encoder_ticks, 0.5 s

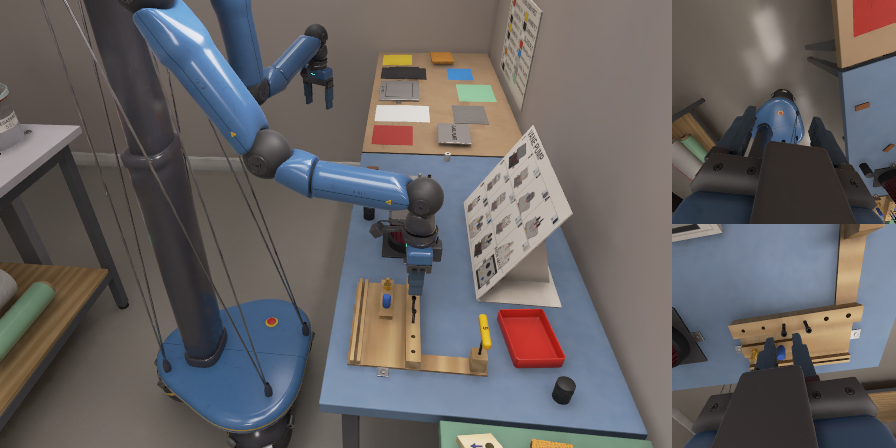R joints 9 26 61 0 -88 -11, 583 -293 925, 0 0 -100, 5 -100 0, 24. L joints 62 -1 112 0 -111 0, 239 516 1003, 0 0 -100, 88 -47 0, 77. Torso joints 845. Base. Camera 539 -1079 1650, -13 80 -59, 99 14 -3
2147,2347,2744,2045,1052,1918,24,2754,2036,3326,2046,782,2046,77,845,0,0,2048

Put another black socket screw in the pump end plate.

2148,2367,2638,2045,1138,1917,24,2755,2035,3326,2047,782,2046,77,845,0,0,2048
